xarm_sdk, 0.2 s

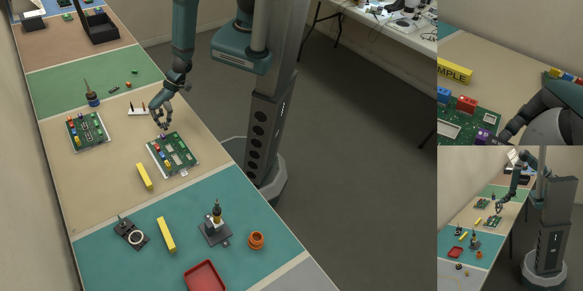R 156 494 72, -26 21 -94, 62 78 0, 4, tips 16 33 124, 17 57 126, 7 45 63. Base. Camera -426 1075 849, 33 -57 -75, -86 -51 1
arm.set_servo_cartesian([156.2, 494.3, 72.0, 179.9, -19.7, 141.5])
arm.set_gripper_position(31)
arm.move_thumb(15.7, 32.6, 124.1)
arm.move_index(16.8, 57.2, 126.2)
arm.move_middle(6.5, 45.1, 63.2)
base.move(0.0, 0.0, 0.0)

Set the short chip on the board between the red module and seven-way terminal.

arm.set_servo_cartesian([115.2, 532.5, 64.8, 180.1, -19.4, 147.2])
arm.set_gripper_position(0)
arm.move_thumb(16.5, 41.3, 121.5)
arm.move_index(17.8, 47.6, 123.0)
arm.move_middle(6.5, 45.0, 63.7)
